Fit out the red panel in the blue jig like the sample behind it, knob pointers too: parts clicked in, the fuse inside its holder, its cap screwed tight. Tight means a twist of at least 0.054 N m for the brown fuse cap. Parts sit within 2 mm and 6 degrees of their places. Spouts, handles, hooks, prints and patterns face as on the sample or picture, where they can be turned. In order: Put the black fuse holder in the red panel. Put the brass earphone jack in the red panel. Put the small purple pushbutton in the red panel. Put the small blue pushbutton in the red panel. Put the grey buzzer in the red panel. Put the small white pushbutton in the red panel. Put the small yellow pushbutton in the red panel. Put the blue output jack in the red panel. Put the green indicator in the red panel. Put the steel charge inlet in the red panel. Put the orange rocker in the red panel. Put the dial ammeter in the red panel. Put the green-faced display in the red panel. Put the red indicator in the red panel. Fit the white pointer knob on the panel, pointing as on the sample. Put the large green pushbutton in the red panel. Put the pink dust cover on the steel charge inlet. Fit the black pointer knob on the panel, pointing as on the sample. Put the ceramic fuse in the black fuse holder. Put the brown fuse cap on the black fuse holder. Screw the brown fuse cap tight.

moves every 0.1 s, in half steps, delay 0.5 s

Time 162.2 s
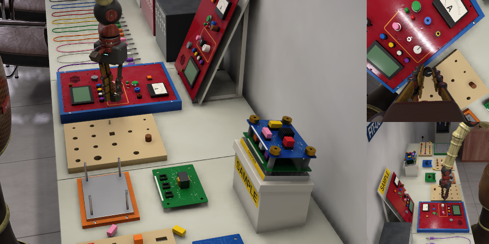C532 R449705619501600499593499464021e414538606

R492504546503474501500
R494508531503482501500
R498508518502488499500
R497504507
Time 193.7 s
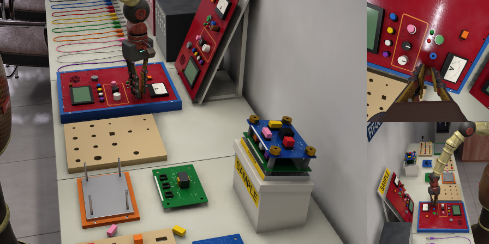C532 R469711635500600500581500559018e419551613

R496496498500602500500
R496496498500608500500
R496496498500608500500
R496496498500608500500
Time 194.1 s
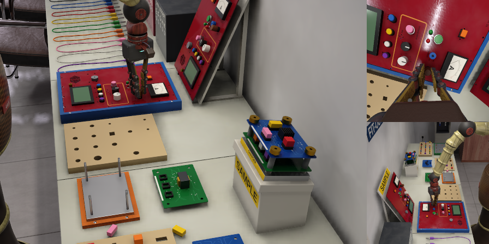C532 R469711635500600500589500546017e419551613

R496496498500608500500
R496496498500610500500
R496496498500610500500
R497496499500608500500
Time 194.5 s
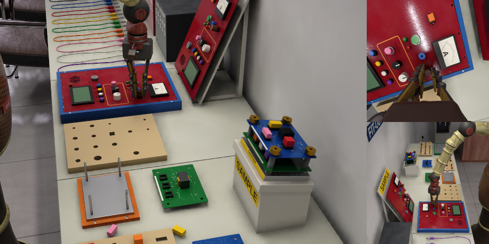C532 R469711635501600500596500472017e419551613

R497496499500608500500
R497496499500610500500
R497496499500610500500
R499496498500608500500
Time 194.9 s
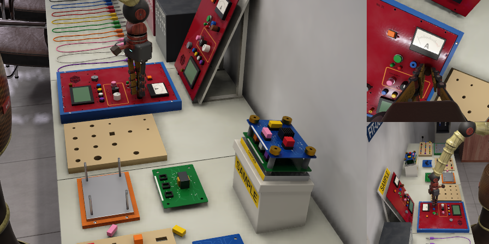C532 R469711635501600500554500416017e419551613

R499496498502608499500
R499496498502610499500
R499496498500610500500
R499496498500608500500
